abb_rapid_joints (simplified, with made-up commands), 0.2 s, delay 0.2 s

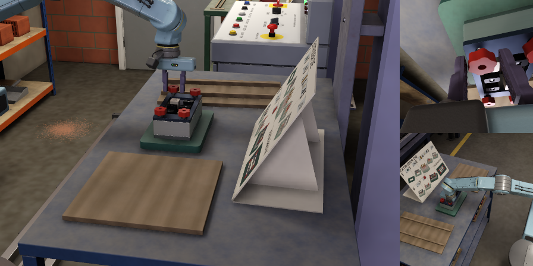R joints -35 63 -37 60 6 79 -109, 692 195 101, 0 -12 -99, 100 -1 0, 37. Torso joints 575. Base. Camera 1025 -1158 615, -16 89 -43, 98 18 0
MoveAbsJ [-34.8,63.3,-37.3,60.2,6.1,79.4,-109.0], v10, fine, tool0;
g_MoveTo 36.9;
Set_torso [574.9];
Set_base [0.0,0.0,0.0];

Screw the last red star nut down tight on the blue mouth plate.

MoveAbsJ [-32.5,62.0,-35.3,62.0,12.5,77.3,-111.8], v50, fine, tool0;
Set_base [0.0,0.2,0.0];
